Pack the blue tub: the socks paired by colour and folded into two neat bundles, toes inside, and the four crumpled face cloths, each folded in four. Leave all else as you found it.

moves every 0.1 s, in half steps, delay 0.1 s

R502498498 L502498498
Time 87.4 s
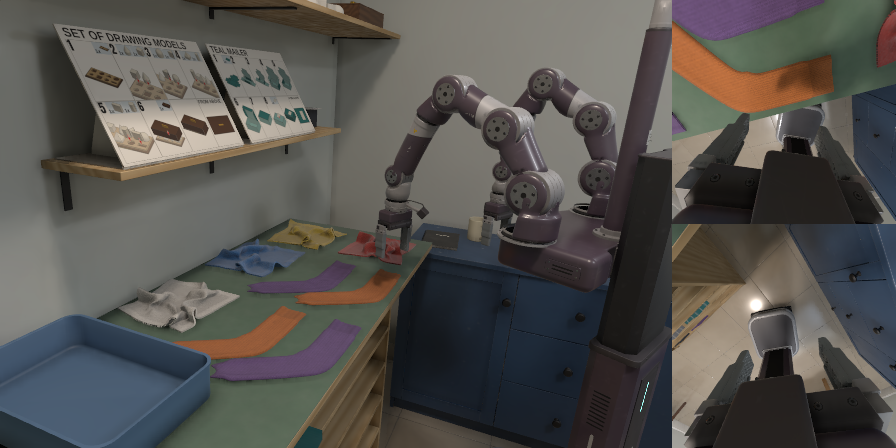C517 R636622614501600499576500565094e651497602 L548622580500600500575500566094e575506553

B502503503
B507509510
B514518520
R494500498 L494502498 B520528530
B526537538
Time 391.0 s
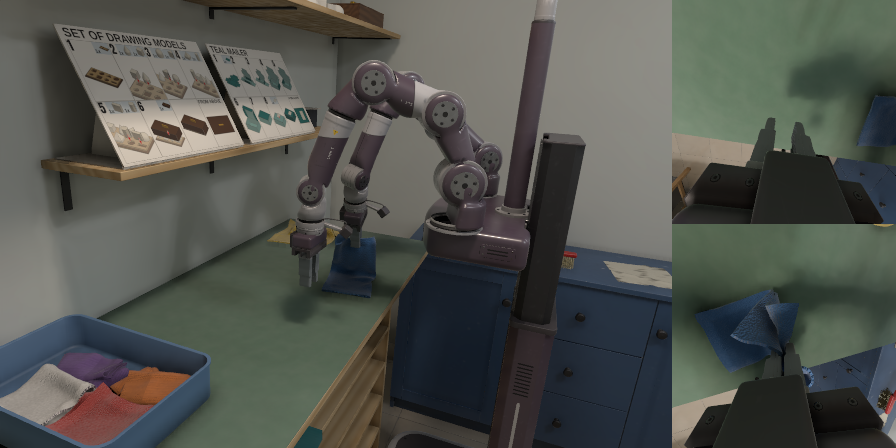C517 R522623590509594532525466591007e547508580 L490621517500600500537500593026e522502516

R495534462512498497500
R495534464510498497500
R494532466506496498500
R494534468504498500500
R496536470502498502500
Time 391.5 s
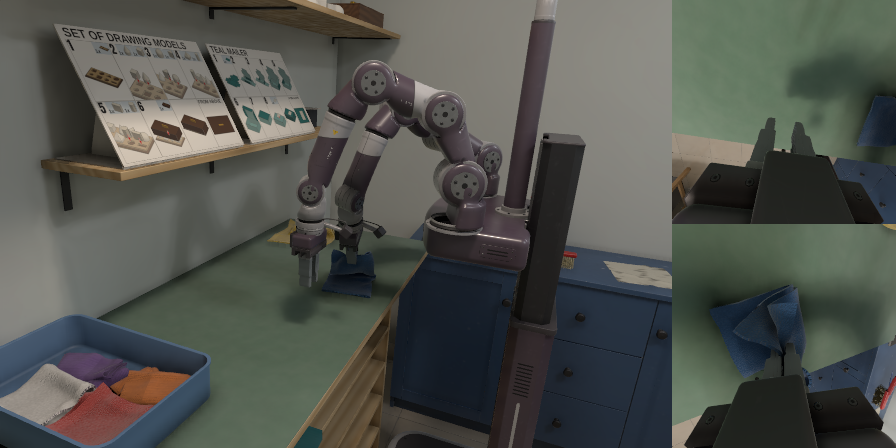C517 R520632580511591541522457588007e544521570 L490621517500600500537500593026e522502516

R496538470
R496540472500498500500
R496536478
R497526484500498500500
R499514492
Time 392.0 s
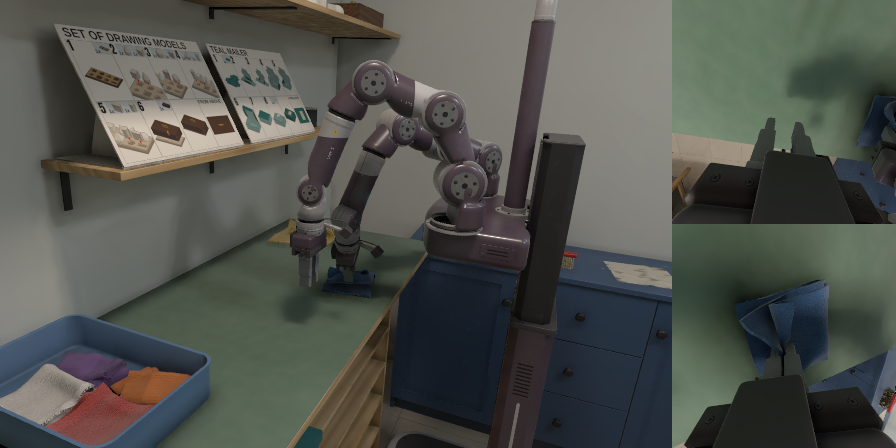C517 R518643573510590542521456588007e543532564 L490621517500600500537500593026e522502516

R502504498
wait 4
R502498502
hold
L502498502
hold
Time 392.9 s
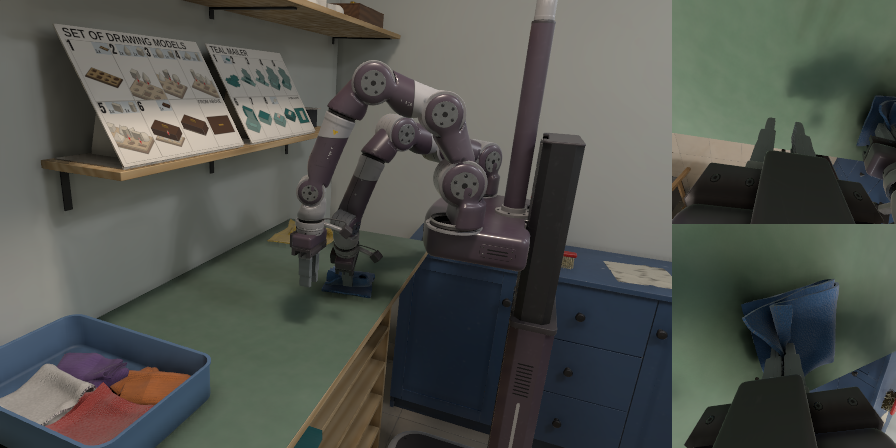C517 R518644572510590542520457588007e543532564 L490621517500600500537500593026e522502516

hold
R502498502498500500519 L502498502500500500540
R502496500496500502500
R502496496494500502500
R501496492490500503500
R499496486482500503500
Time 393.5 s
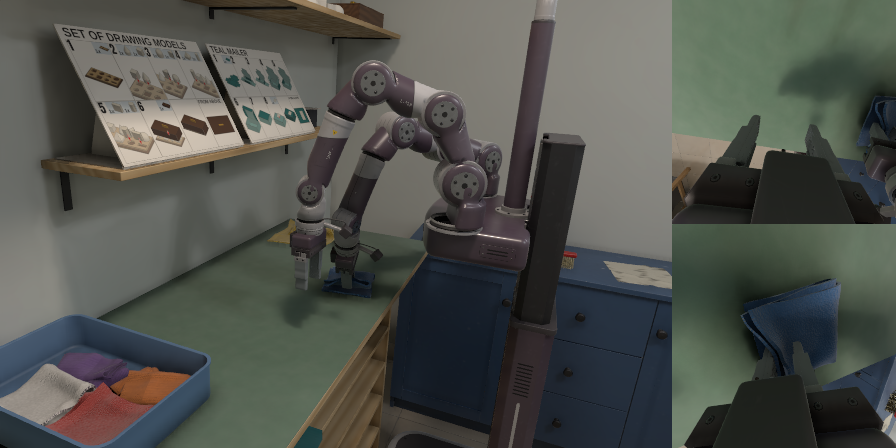C517 R518644571509592538521461590026e543530565 L490621517500600500537500593066e522502516

R497498480476500506500
R496500472472500506500
R495502464470500506500
R491500461474502508500
R491500461478502506500
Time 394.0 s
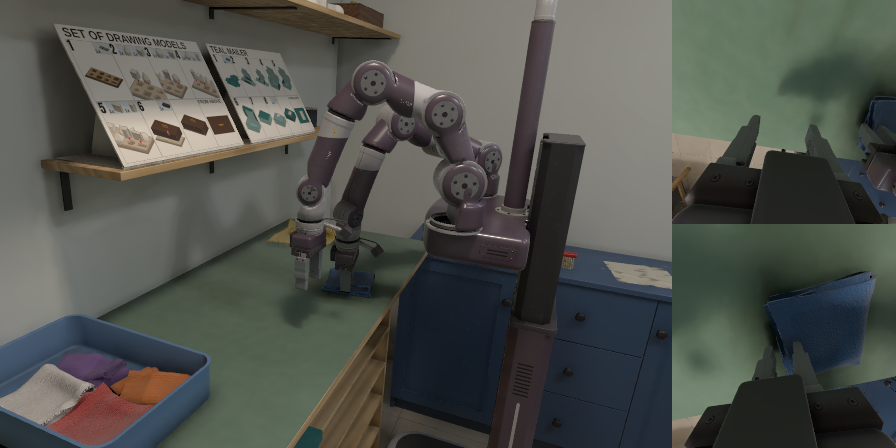C517 R516644562503599515523485596026e543526568 L490621517500600500537500593066e522502516

R496494472480502503500
R499482488482504503500
R502462504486506505500
R505446516490506503500 L504498502
R506446530496506500500 L506498506
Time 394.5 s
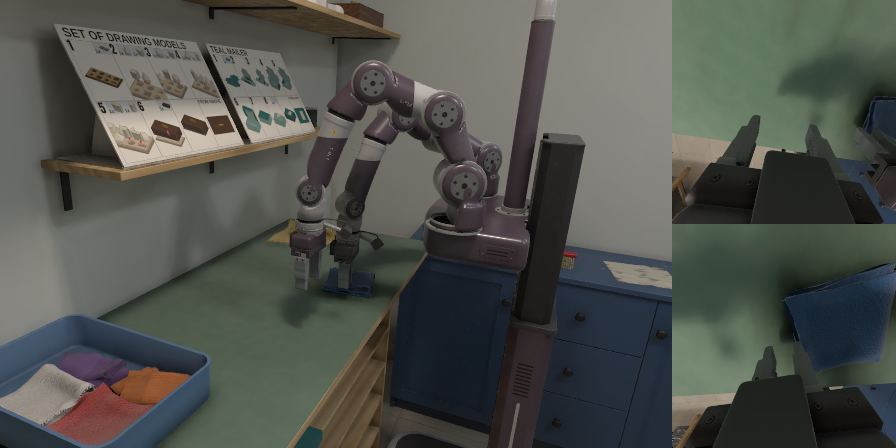C517 R515637560500600500527500596026e544518572 L490621517500600500537500593066e522502516

R509454543 L509500509500498500500
R512462559500504500500 L511500517502496500500
R515466573500506500500 L514502525
R518470583 L518502531500498500500
R518476585502504500500 L520504533502496500500
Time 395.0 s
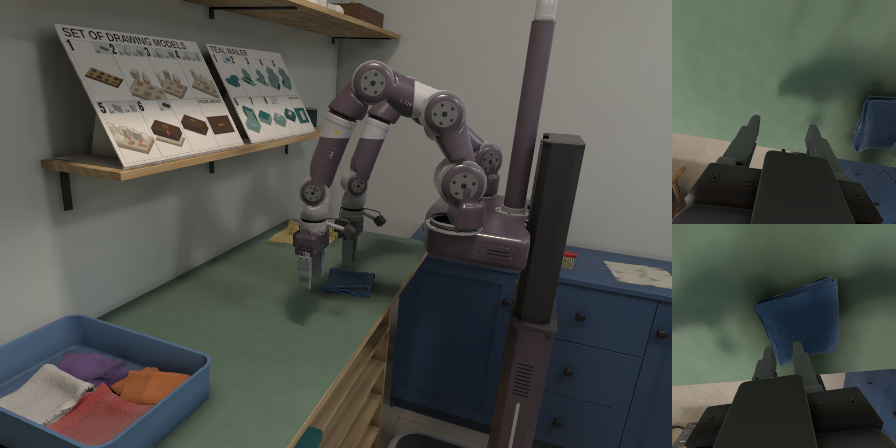C517 R518627576499600499531501595026e547506585 L492622522500600501535499594066e522502519

R522480583502504500500 L523504536504496500500
R522484579502504498500 L525506542504496498500
R524486579502504498500 L530508552504496498500
R524488583502504500500 L534510558506496500500
R524490584500504500500 L536512562506494500500
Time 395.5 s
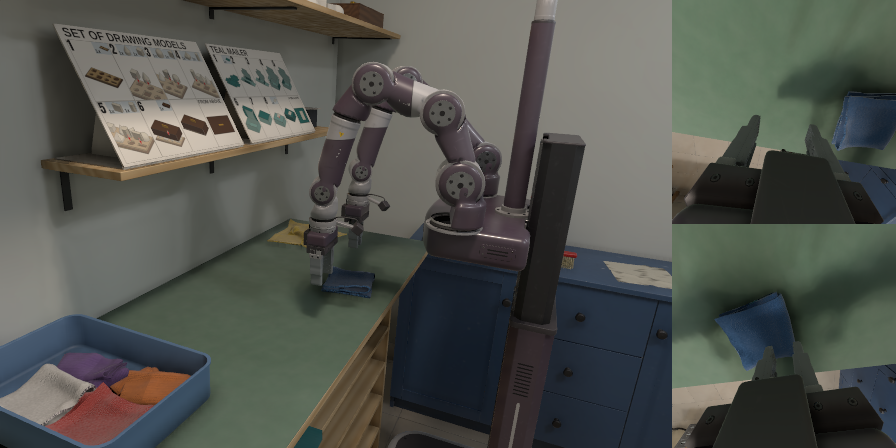C517 R523622598500600500535500594026e549500600 L499625535502600504531495595066e524503527

R526492582500504500500 L537512564506494500500
R526494580502504500500 L537514564506494498500
R526498576 L534516560506496498500
R525498574 L532518556508496497500
R525498572 L530518554508494499500
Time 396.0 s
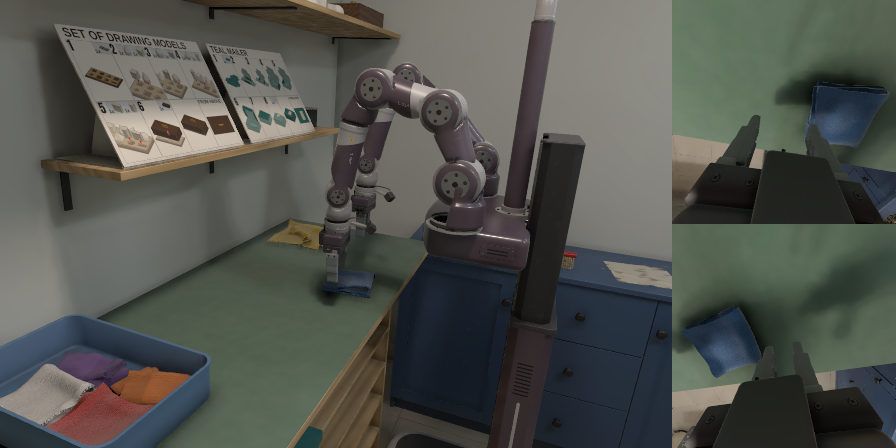C517 R529621620499600499537501593026e553498615 L508630552503600509526490596066e527506537

R525500572 L530520554508492499500
R525500568 L528522552508494497500
R520500555 L523518540506496498500
R515500537 L516514529506496500500
R507500520 L507506516
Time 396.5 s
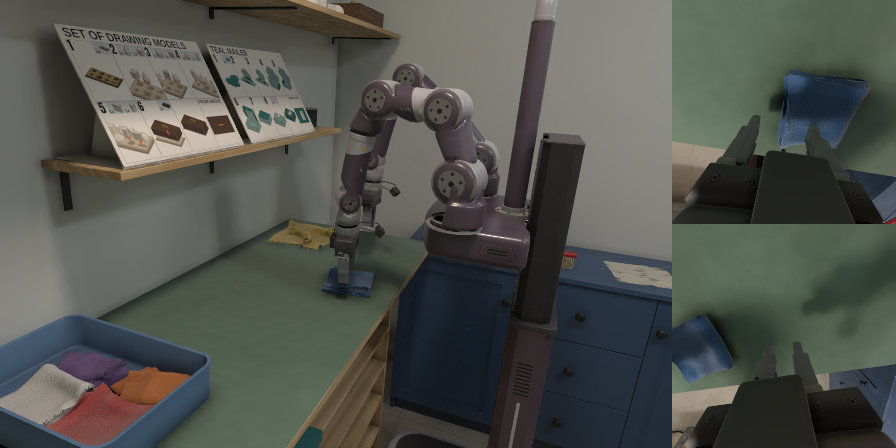C517 R535621635499600499537501593026e557498626 L515635564503599514521485597066e531512543

hold
R502498498
hold
hold
hold
hold
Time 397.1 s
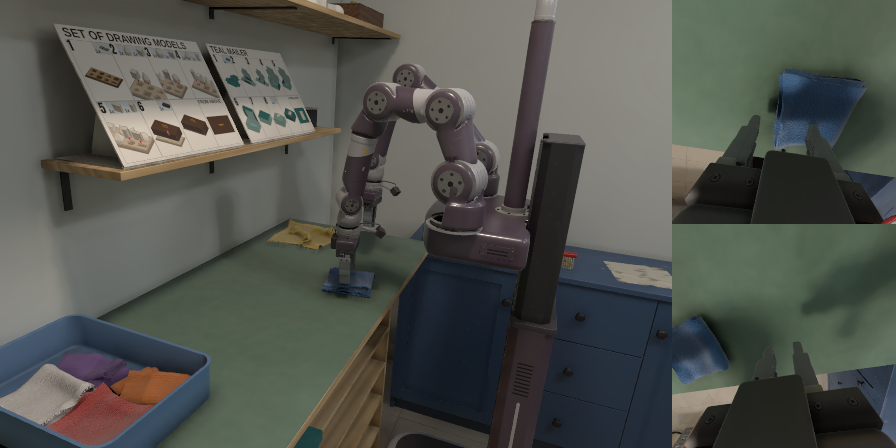C517 R535621636500600500537501593026e557498626 L515635565503599515521484597066e532513543

hold
hold
R502498498 L502508502
L502516506
L503524510500498500500
L503530512
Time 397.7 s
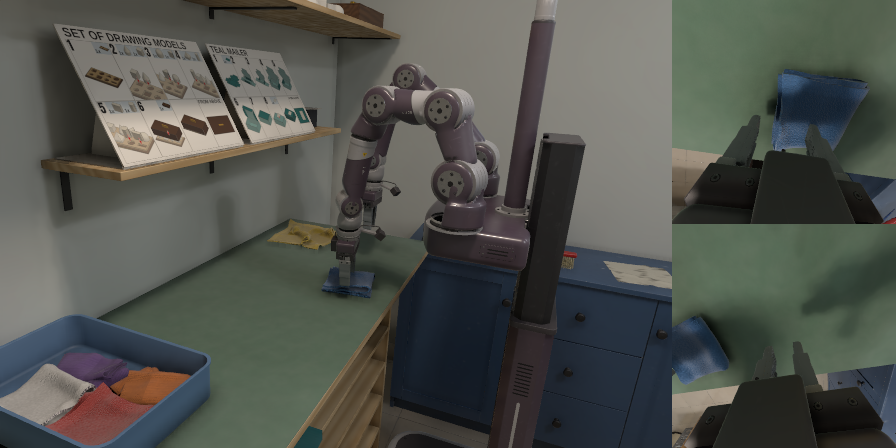C517 R535621636500600500537500593026e557498626 L515639566503599515520484597066e531516545

L505532508500498500500
L502528506
L502526504
L502524504
L500518502
